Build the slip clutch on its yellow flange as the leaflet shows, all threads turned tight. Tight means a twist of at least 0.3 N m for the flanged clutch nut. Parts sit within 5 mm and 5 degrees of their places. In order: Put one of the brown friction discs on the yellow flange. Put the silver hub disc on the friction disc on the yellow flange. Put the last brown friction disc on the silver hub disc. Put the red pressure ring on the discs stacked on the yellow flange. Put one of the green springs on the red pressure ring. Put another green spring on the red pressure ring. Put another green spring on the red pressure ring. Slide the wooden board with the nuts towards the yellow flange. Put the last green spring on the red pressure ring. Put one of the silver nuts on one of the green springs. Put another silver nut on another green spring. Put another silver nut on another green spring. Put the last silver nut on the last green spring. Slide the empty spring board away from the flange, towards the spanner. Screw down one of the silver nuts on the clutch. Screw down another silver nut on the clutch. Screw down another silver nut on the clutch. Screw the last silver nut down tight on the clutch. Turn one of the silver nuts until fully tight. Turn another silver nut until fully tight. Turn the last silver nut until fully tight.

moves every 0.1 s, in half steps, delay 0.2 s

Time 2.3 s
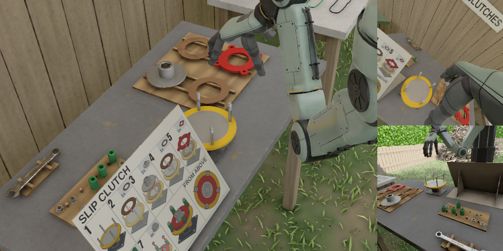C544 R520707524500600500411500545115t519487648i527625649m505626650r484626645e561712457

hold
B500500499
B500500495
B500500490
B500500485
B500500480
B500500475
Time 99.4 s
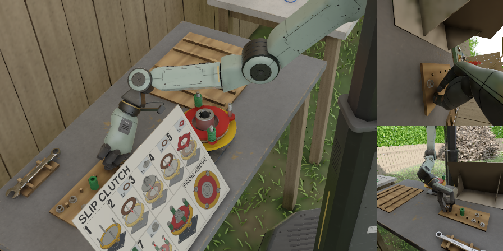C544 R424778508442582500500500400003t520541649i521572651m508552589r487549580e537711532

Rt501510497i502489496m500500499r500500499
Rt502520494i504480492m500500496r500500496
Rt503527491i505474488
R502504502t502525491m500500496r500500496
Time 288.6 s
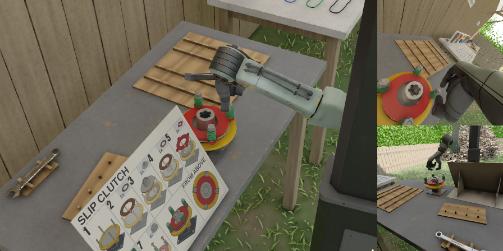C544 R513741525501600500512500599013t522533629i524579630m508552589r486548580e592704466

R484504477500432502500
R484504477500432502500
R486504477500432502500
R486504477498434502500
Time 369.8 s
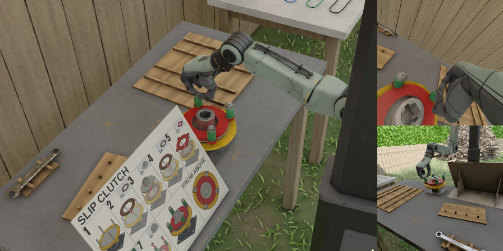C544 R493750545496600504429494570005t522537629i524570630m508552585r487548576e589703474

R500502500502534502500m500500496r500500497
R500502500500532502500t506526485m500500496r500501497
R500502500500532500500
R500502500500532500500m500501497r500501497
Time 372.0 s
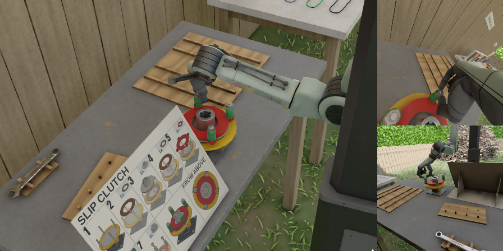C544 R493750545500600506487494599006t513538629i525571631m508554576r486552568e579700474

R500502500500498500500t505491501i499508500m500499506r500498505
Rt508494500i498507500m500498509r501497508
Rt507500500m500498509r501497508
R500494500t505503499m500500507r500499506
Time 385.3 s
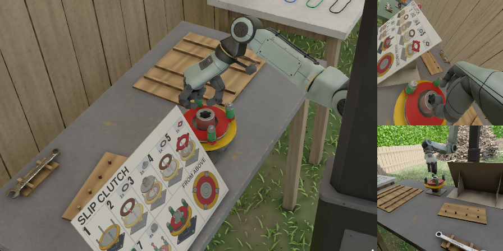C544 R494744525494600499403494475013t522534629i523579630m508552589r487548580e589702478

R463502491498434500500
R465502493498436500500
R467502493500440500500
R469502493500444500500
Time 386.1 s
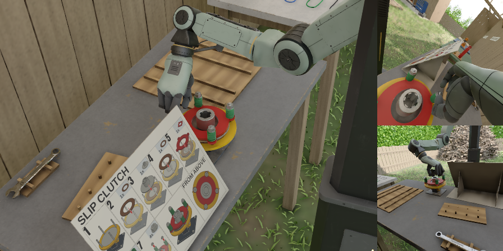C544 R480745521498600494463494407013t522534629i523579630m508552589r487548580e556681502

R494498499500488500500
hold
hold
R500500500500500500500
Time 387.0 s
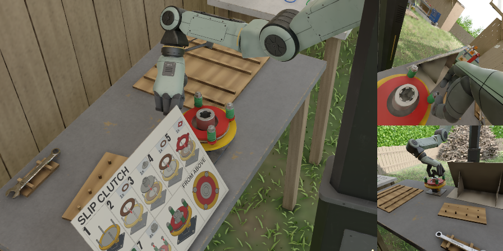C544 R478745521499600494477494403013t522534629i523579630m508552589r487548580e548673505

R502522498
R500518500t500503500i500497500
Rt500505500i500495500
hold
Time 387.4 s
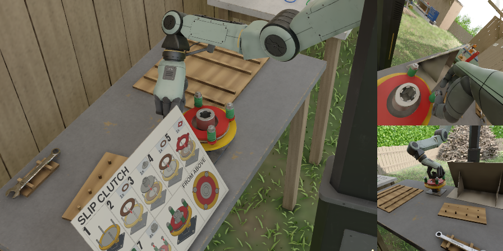C544 R478749520499600494474494404013t522534629i523579630m508552589r487548580e548673505

Rt500499500i500495500
Ri500495500
hold
Ri500495500
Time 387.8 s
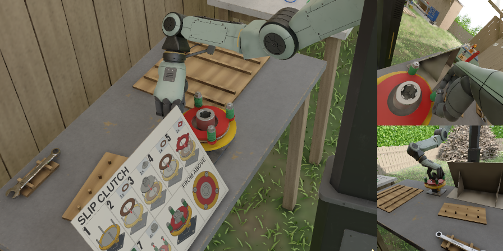C544 R478750521499600494474494404008t522536629i524574630m508552589r487548580e548672506

Rt501506497i501495497m500500499r500500499
Rt502516493i503487492m500500497r500500496
Rt503525488i505480486m500500496
Rt503526486i505476484m500500496r500500496
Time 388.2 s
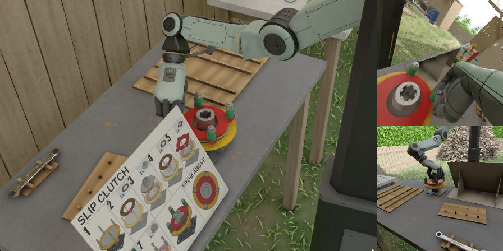C544 R478750520499600494474494404008t522534629i524571631m508552589r487548580e548672505

Rt503527485i505474483m500500496r500500497
Rm500500496r500500497
Rt503523488i505476485m500500496r500500497
R502500502500512500500i505476484m500500496r500501497
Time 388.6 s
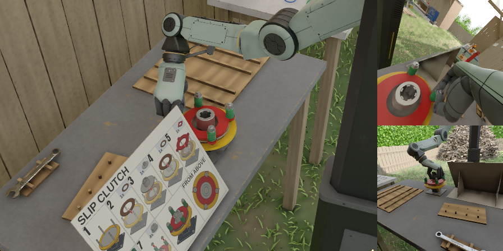C544 R477750520499600494474494404005t522538628i524571631m508552584r487549575e547672506

R502500502502534500500t503524487i505475483m500500496r500501497
R500502502502550500500
R500500504500556502500t505525486i506475482m500501497r500501497
R500500504500564502500
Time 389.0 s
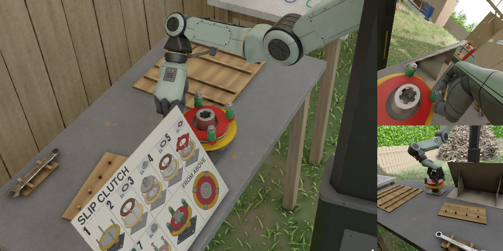C544 R478750521499600494463494407004t521538629i524571631m508552579r487549571e552677503

R502500504500570500500
R502500504500566502500m500501499r500502499
R502500502500552502500
R502500504502542500500
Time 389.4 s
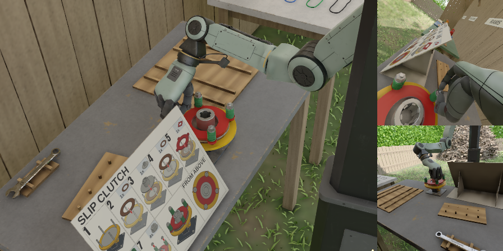C544 R477750521496600495425494434004t519539628i524571631m508553576r486550568e566690494

R502502502502536498500
R504500502502534500500
R504500500500534500500t509523487i505477485
R504500500500534500500
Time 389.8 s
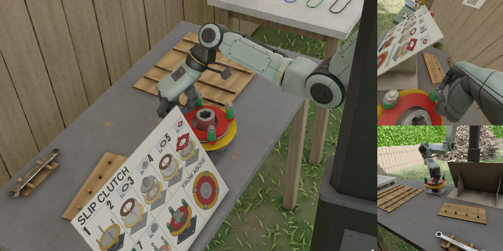C544 R477750522495600497407494463003t518540628i524569630m508554576r486552568e575696486

R506500497502532500500
R506500495502524500500
hold
R505500492
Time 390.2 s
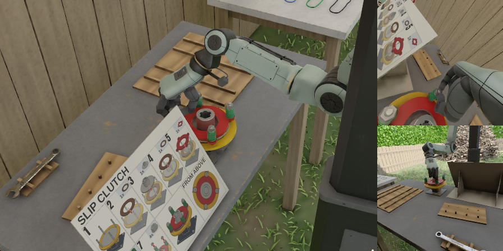C544 R477750523494600498401494487002t519541628i525568630m508554576r486552568e580699481

hold
hold
R505500492502494498500t506516491i503484490
R503500492502490500500t502505498i501495498
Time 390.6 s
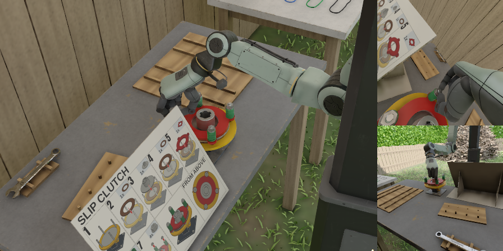C544 R477750523493600499401493492001t519541628i525568630m508554576r486552568e581700480

R503502492500486500500t500499500i499500500
R505502490500484498500t499499500i499501500
R503502492500484498500
R503502494500478498500t501498500i500501500
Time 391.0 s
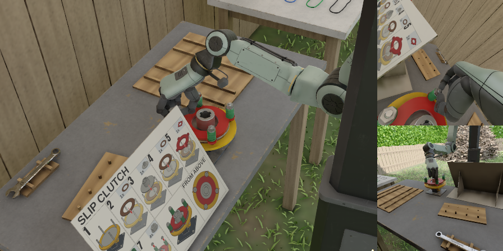C544 R477750523493600498401493486002t519541628i525569630m508554576r486552568e579699482

R503502494502456500500t501496500i499503500
R501502494502434500500t503491501i499508499m500499505r500498504
R501500494500426500500t505489503i499510499m500498508r500499506
R502500496500426500500t505490502i499507500m500498509r500499506
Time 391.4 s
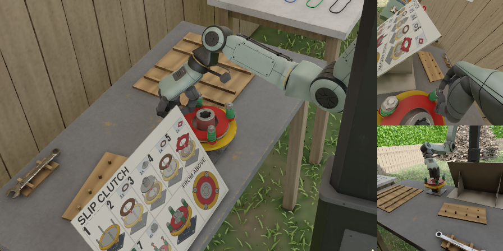C544 R477750522494600498406494465004t518539627i524572631m508554576r486552568e575697486

R502500498500428500500t504493502i500502501m500500507r500499506
R500498500500432498500t501500500i500501501m500500507r500498507
R500498498500452498500t499505499i500497500
R498496498498480500500t499506499i500495500r500499503
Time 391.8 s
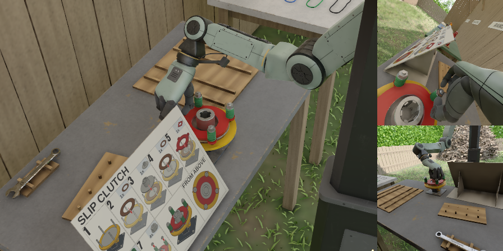C544 R478750521496600495439494421019t523529629i523581630m508552585r487550574e561686497

Rt499505499
R502498500500500500500t500503500i501495500
Rt500502500i501495500
Rt500502500i501495500
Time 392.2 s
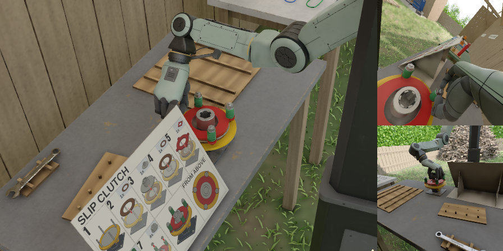C544 R477750521497600494457494410012t522534629i523576631m508552590r487549580e554680502

Rt500503500i500495500
Rt500504500i499500500
Rt501504498i501495497m500501499r500500499
Rt501514493i503485491m500500497r500500497
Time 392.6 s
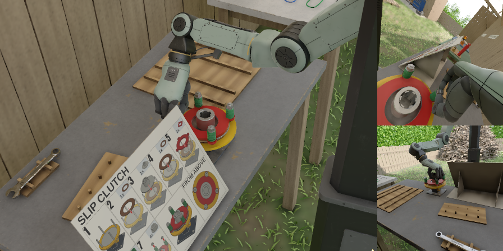C544 R477750521497600494457494410007t522536629i524572631m508552590r487549580e554680502

Rt503523487i505477485m500499496r500500496
Rt503525486i505475484m500500496
R500500500500508500500t503527485i505475484m500500496r500500497
R502500500500522500500i505476486m500500496r500500497
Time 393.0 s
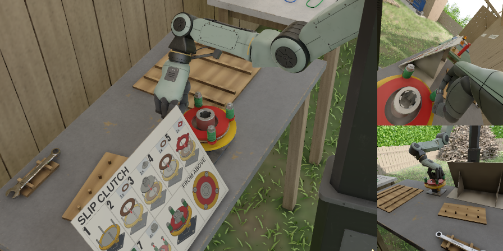C544 R478750521497600494457494410006t522537629i524571630m508552587r487549577e554680502

R502500500500530500500m500500496r500500497
R500500502498530500500m500500496r500501497
R500502502498530500500t506527484i505477485m500500496r500501497
R498502502500532502500
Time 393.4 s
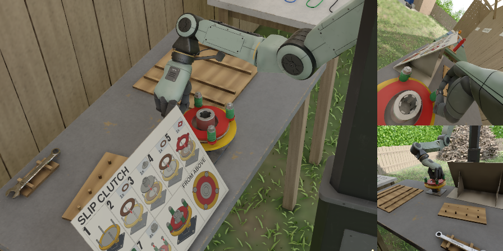C544 R478750521497600495444495417005t520537629i524569630m508552582r487549573e559684499

R498502502500530502500m500501497r500501497
R498502504500524500500
R500502502500516500500
Rt508527483m500501498r500501498
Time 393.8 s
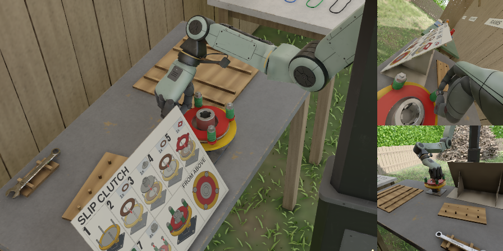C544 R478750521496600496428494431005t519537630i525569631m508552578r487550570e565690495

hold
hold
R498502502498516500500
R498502504498528500500
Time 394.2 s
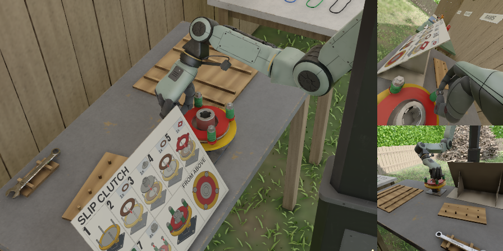C544 R478750521496600496423494436005t519537630i525569631m508554576r487551568e567691493

R500502504500528502500
R500502504500524502500
R498502504500516500500
hold
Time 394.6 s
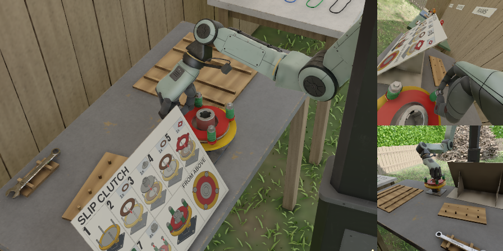C544 R478750521495600497415494448005t518537630i525570631m508554575r487551567e571694490

hold
R500502504500516500500
R500502504500528500500t509528482i505477485
R500502504500530502500
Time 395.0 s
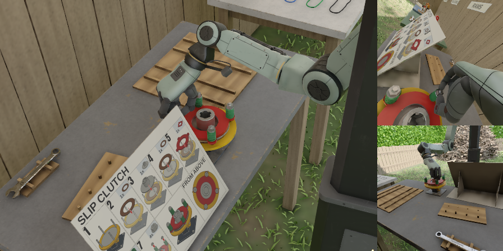C544 R478750521495600497412494453005t519537630i525570631m508554575r487551567e572695489

R500502504500526502500
R500504504500516500500
hold
hold
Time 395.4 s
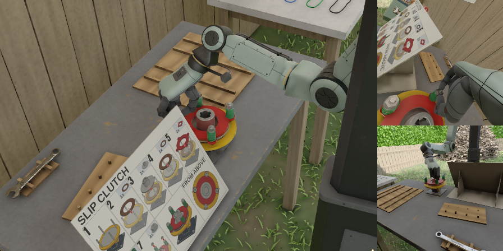C544 R478750522494600498405494471005t519537630i524570631m508554575r487551567e577697484

R500504502500516500500
R502504502500528500500
R502504502500524502500
R502504502500516500500
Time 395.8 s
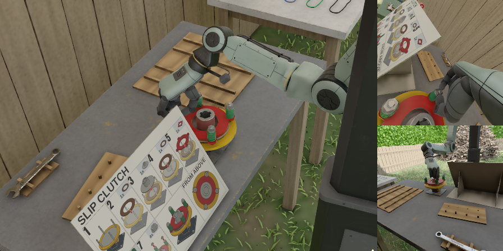C544 R478750522494600499403494477006t519537630i524570631m508554575r487551567e578698483

R502504500500510500500
Rt510528482i505478486
hold
hold
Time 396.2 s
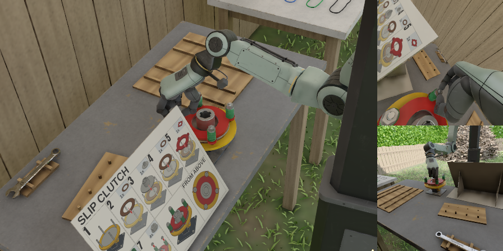C544 R478750522494600499401494489005t519537630i524570631m508554575r487551567e580699481

R502504498498512500500
R502504500498522500500
R502502498500516500500
hold
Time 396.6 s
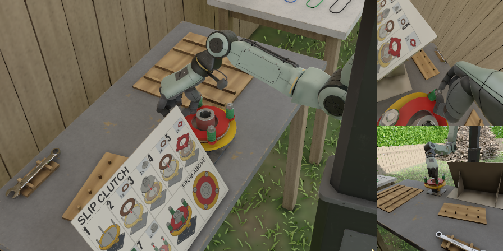C544 R478750523494600499400494493005t520537630i524570631m508554575r487551567e581700480

hold
R501502494500496500500t507522487i503483491
R501502492500490500500t502508496i501494497
R501502490500486500500t499500500i499500500
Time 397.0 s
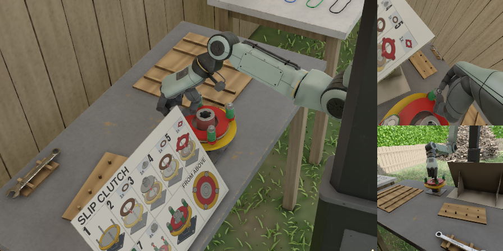C544 R478750523494600500400494500005t521538630i524569631m508554575r487551567e582700479

R501502488500484500500t499499500i498500500
R501502492500484500500t500499500i499501500
R502502496500480500500t501499500
R500502500500462500500t500496500i499503499
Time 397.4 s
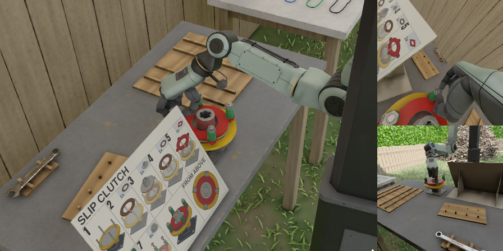C544 R478750522494600499401494491007t520537630i524571631m508554575r487551567e581700480

R498502500500444500500t501495499i499508499m500499504r500499504
R498500500498438500500t501496499i499509499m500498508r500497507
R498498500498440500500t501500499i499506500m500499510r500498509
R500496500500462500500t501501500i500501500m500499508r500499507
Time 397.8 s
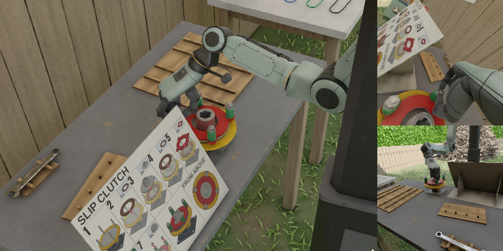C544 R478750521494600498407494463012t520533630i524574631m508554576r487551568e575697486

Rt501502500m500500506r500500505
Rm500500504r500500503
R500498500
Rr500500501
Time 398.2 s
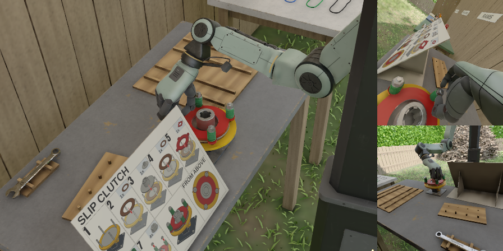C544 R478750521495600496421494438014t522533629i523579630m508552587r487549577e568692492

R498500502500498498500
Rt500501500i500499500
Rt500504500i500495500
hold
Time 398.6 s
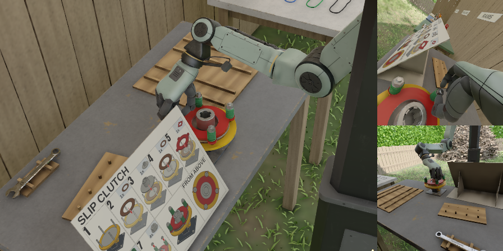C544 R478750521495600496422494438013t522534629i523579630m508552589r487549579e568691493

Rt500504500i500495500
Rt500498500i500495500
Ri500495500
Ri500498500
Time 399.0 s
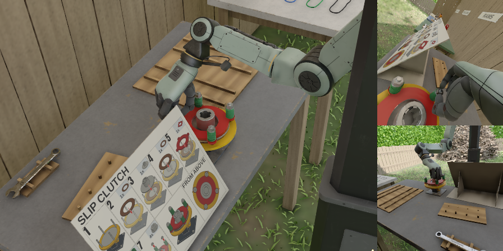C544 R478750521496600496422494438008t522537629i524574630m508552589r487549579e567691493

Rt501509496i502492496m500500499r500500499
Rt502519491i503484490m500500496r500500496
Rt503522489i504481488
Rt503522488i504481488m500500496r500500496
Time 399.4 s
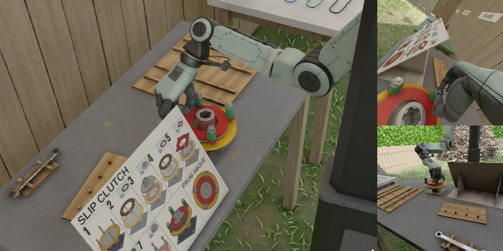C544 R477750521496600496422494438007t522536629i524571630m508552589r487549579e567691493

R500500498500512502500t503524487i505478486m500500496r500500497
R500500498500526502500t503524486m500500496r500500497
R500500500500532500500m500500496r500501497
R500500500500532500500m500500496r500501497
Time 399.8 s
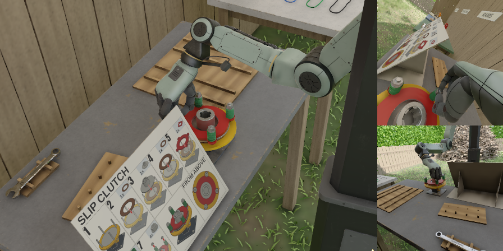C544 R478750522495600496419494441005t522537629i525571630m508552584r487549574e569692492

R500500500500530502500
R500500500500532502500m500500497r500501497
R500500500500532502500
R500502500498530502500m500501498r500501498
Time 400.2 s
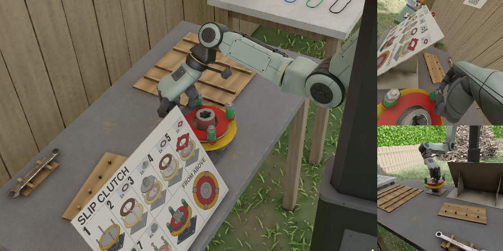C544 R478750522495600498408494462004t519538629i524570630m508552579r487550571e574696487

R500502502498522500500
R498502502500512500500t510524485m500502499r500501499
hold
hold
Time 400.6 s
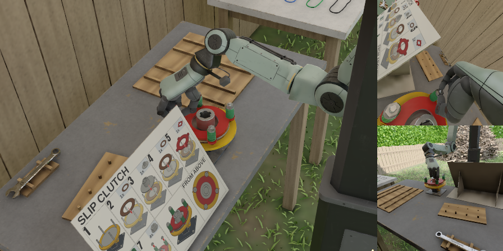C544 R478750521494600498402494481005t516538629i525571630m508553576r487551568e579699482

R498502502500516500500
R500502502500528500500
R500502498500520502500
R500502496500510500500
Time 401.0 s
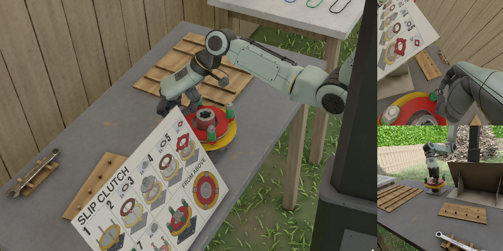C544 R478750522494600499401494487006t518538629i524570630m508554576r487552568e580699481

hold
hold
R500504496498494502500t507519489i503484490
R500504496500488502500t503507497i501494497
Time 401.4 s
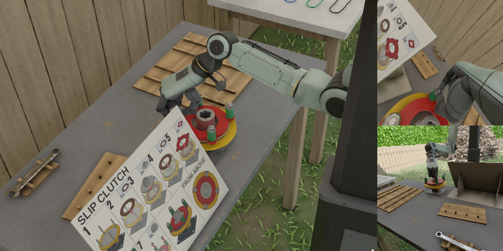C544 R478750523494600500400494497005t518538629i524570630m508554576r487552568e581700479

R499504494500486500500t499500500i498500500
R499502492500486500500t498499500i494501500
R500502496500484500500t499499500i498501500
R500502498500480500500t500498500i499502500
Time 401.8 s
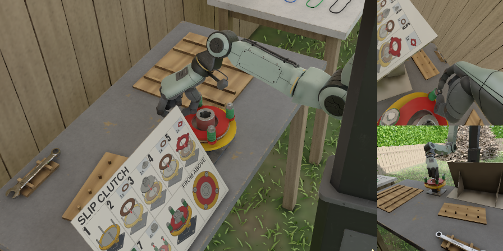C544 R478750522494600499401494490006t519538629i526570630m508554576r487552568e580699480

R500502498500470500500t500496500i499504500
R500502496498458500500t502493500i499507500m500499504r500499503
R500500498498454500500t503497500m500498508r500499506
R500498500500456500500t503500500m500498509r500499506
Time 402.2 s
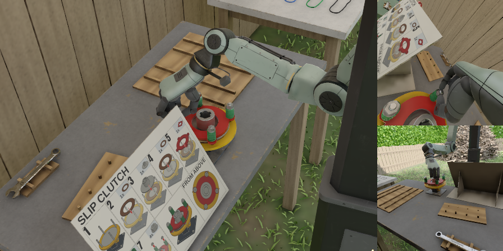C544 R478750521494600499404494473009t518535629i524573630m508554576r487552568e577698483

R500498500500474498500t503502500i500502500m500499508r500499507
Rm500500506r500499506
R502498500500498500500r500498505
R502498500
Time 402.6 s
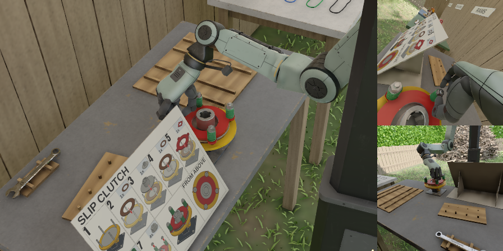C544 R478750521495600497416494447014t521532629i523579630m508552585r487550574e571694490

hold
hold
R500502500m500500501
R500502498500498500500t500502499i500498500
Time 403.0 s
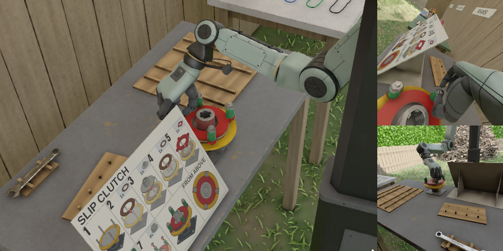C544 R478750521495600497416494446014t522533629i523579630m508552589r487548579e571693490

Rt500505499i500495500
Rt500505500
Ri501495500
Rt500498500i501495500
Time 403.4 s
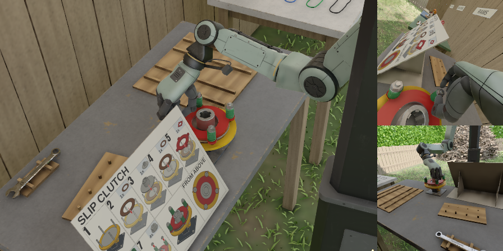C544 R478750521495600496417494445011t522534629i523577630m508552590r487548579e570693490

Ri501495500
Ri500495500
Rt501506498i501495497m500500499r500500499
Rt501515494i502488493m500500496r500500497
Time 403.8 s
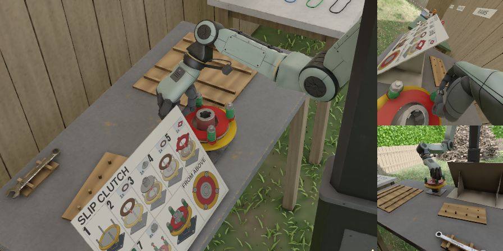C544 R478750521495600496417494445008t522535629i524572631m508552590r487548579e570693490

Rt503524488i505480486r500500496
R500500500500502500500t503526486i505477484m500500496
R500500500500514500500t504527486i506475483m500500496r500500497
R500500502500526500500m500500496r500500497
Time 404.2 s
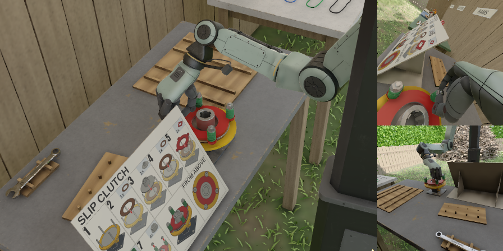C544 R478750521495600496417494445007t522536629i524572631m508552587r487548577e570693490

R500500502500532500500t504527485m500500496r500500497
R500502502500534502500m500500496r500501497
R498502504500534502500i506474482m500500496r500501497
R498502504500534500500
